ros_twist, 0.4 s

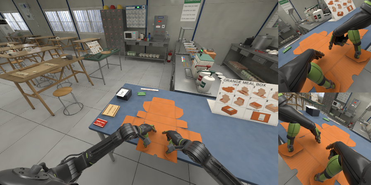R 411 -53 28, -1 30 -95, 94 32 9, 68, tips 17 -8 123, 15 105 124, 6 43 75, -10 40 66, -21 39 59. L 410 43 27, -1 -30 -95, -94 34 -10, 96, tips 17 10 123, 21 -106 124, 4 -106 125, -13 -107 122, -28 -104 102. Base. Camera 104 25 626, 76 23 -61, 29 -96 0

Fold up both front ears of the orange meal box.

right_twist: {linear: {x: 0.014, y: -0.073, z: 0.126}, angular: {x: -0.18, y: -0.38, z: 0.63}}
right_gripper: {position: 0.067}
right_thumb: {thumb_x: -0.002, thumb_y: 0.000, thumb_z: 0.001}
right_index: {index_x: 0.000, index_y: 0.000, index_z: 0.000}
right_middle: {middle_x: 0.000, middle_y: 0.000, middle_z: 0.000}
right_ring: {ring_x: 0.000, ring_y: 0.000, ring_z: 0.000}
right_little: {little_x: 0.000, little_y: 0.000, little_z: 0.000}
left_twist: {linear: {x: 0.012, y: 0.071, z: 0.124}, angular: {x: 0.17, y: -0.39, z: -0.63}}
left_gripper: {position: 0.096}
left_thumb: {thumb_x: -0.001, thumb_y: 0.005, thumb_z: 0.003}
left_index: {index_x: 0.000, index_y: 0.000, index_z: 0.000}
left_middle: {middle_x: 0.000, middle_y: 0.000, middle_z: 0.000}
left_ring: {ring_x: 0.000, ring_y: 0.000, ring_z: 0.000}
left_little: {little_x: 0.000, little_y: 0.000, little_z: 0.000}
cmd_vel: {linear: {x: 0.000, y: 0.000}, angular: {z: 0.000}}
